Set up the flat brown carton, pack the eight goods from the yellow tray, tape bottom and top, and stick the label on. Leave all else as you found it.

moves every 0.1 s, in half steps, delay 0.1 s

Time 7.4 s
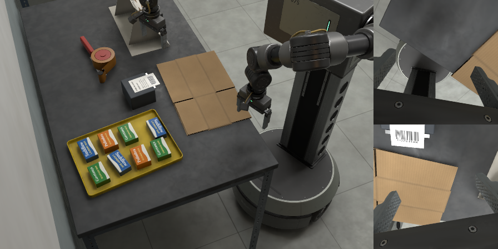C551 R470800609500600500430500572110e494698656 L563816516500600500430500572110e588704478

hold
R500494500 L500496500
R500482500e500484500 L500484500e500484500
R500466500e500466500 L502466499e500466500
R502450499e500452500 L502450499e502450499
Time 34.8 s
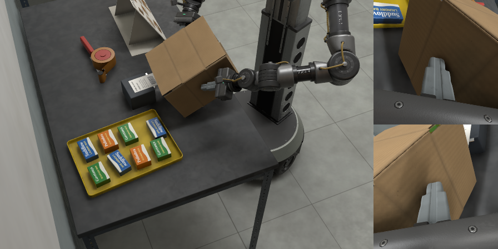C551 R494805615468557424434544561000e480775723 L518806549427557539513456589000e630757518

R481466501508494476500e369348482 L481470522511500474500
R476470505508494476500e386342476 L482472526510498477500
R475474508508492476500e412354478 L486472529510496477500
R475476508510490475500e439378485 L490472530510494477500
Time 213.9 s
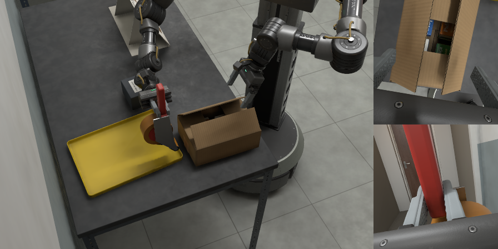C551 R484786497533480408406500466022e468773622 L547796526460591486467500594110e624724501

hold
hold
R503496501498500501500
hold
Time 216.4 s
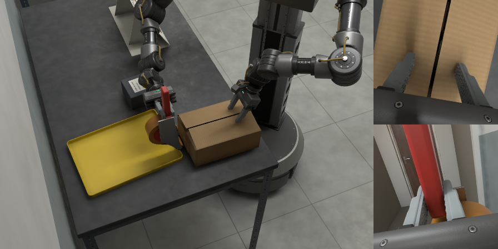C551 R488790499533485407406500466022e467773623 L547824526460590486466500594055e628745506

R505504502503500501500 L503520501
R504502500503500501500 L503518501
R504502500 L503514501
hold
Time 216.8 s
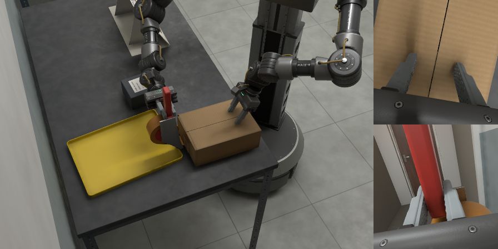C551 R489791500534487407406500466022e467773624 L547826526459590485466500594054e629746507

hold
hold
R513498506
R527498513
R536498516
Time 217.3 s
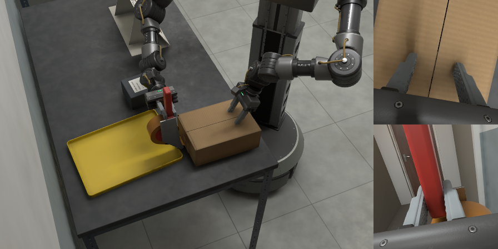C551 R490792500534487407406500466022e467774625 L547826526459590485466500594054e629746507

R535494514502498499500
R539494513
R541494512
R541496512502496495500
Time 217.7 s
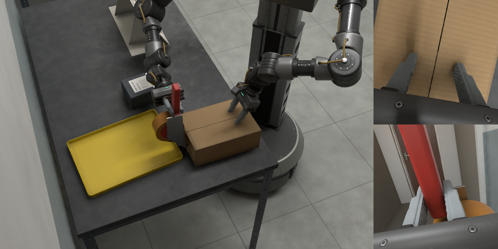C551 R497791503534488407406499466024e467774627 L547826526459590485466500594054e629746507

R537496512
R531498509
R526498507
R519498504502498493500
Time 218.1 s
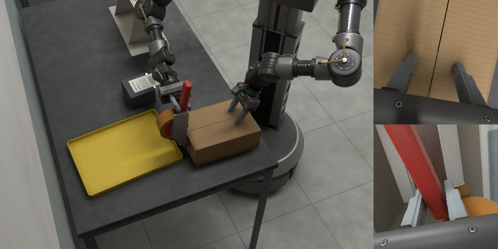C551 R502790505535488407406499465027e467775628 L547826526459590485466500594054e629746507

R511498502
hold
hold
R514498503501498497500
R522494507501500502500
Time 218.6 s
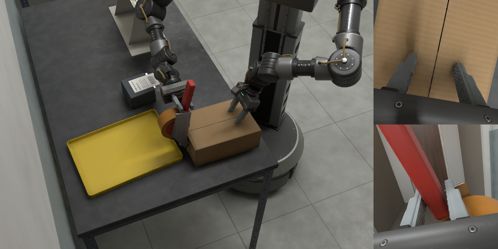C551 R504790505535488407407499464028e467776629 L547826526459590485466500594054e629746507

R527488509500500504500
R527484509498500505500
R529478508498498507500
R533474509497498508500
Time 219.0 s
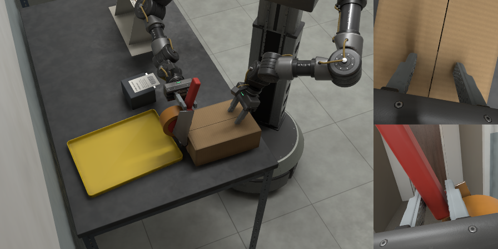C551 R507788507536488407407493465028e467775629 L547826526459590485466500594054e629746507

R534474510497498510500
R537478513495498510500
R537478513496498512500
R539482511494498513500
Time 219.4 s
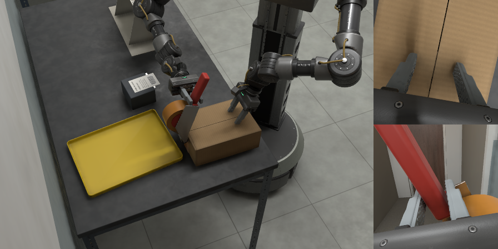C551 R513784509537489408408482465029e465774630 L547826526459590485466500594054e629746507

R540482510496498512500
R543488511495500510500
R541492512497500508500e503502497
R539500513498500505500
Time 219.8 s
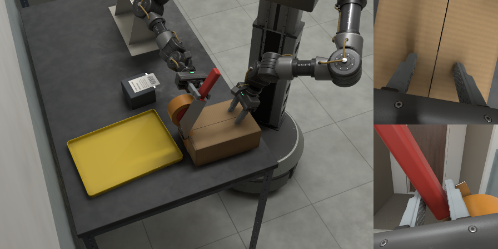C551 R519781511539490408411472466029e465774630 L547826526459590485466500594054e629746507

R542502514499498503500
R547508516500498500500
R544510515
R537508512
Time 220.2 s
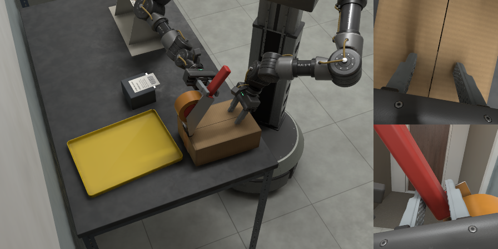C551 R528780514539490409412465466029e468776629 L547826526459590485466500594054e629746507

R522508507503500497500
hold
hold
hold
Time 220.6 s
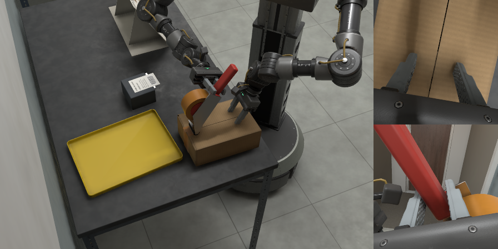C551 R532780515539490409413465466029e469777629 L547826526459590485466500594054e629746507

R506508500504500494500 L502496493508500499496
R513508501508502493500 L502484484519502499476
R519508505 L503476463537502501500
R522508507 L502478445553504503460
